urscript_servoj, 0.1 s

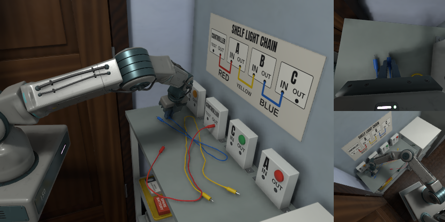R joints -6 72 52 75 -34 50 -67, 535 425 15, -20 35 -91, 87 49 0, 11. Torso joints 520. Base. Camera 474 -627 637, 4 87 -49, 100 -5 1
servoj([-0.1055, 1.2514, 0.9157, 1.3025, -0.5870, 0.8661, -1.1744])
rq_move(231)
set_torso([0.520])
set_base([0.000, 0.000, 0.0000])

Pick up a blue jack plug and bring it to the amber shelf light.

servoj([-0.1057, 1.2520, 0.9158, 1.3017, -0.5865, 0.8671, -1.1743])
rq_move(254)
set_base([0.000, 0.000, -0.0001])
